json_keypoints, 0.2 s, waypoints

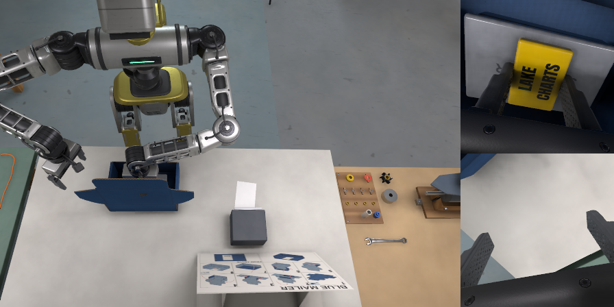R 340 -270 151, 0 0 -100, 87 -50 0, 105. L 374 -51 57, 0 -2 -100, -14 -99 2, 51. Base. Camera 863 78 1176, -45 16 -88, 17 98 9
{"right": {"points": [339.5, -270.0, 270.6, 285.6, -238.7, 150.5, 393.9, -300.8, 150.7]}, "left": {"points": [373.8, -48.7, 177.4, 368.9, -85.7, 58.0, 378.6, -15.5, 56.9]}, "base": [0.0, 0.0, 0.000]}

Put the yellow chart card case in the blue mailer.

{"right": {"points": [339.5, -270.0, 270.5, 285.7, -238.7, 150.5, 393.9, -300.8, 150.6]}, "left": {"points": [373.8, -48.8, 176.8, 368.1, -91.6, 57.5, 379.4, -9.6, 56.2]}, "base": [0.3, 0.1, 0.000]}
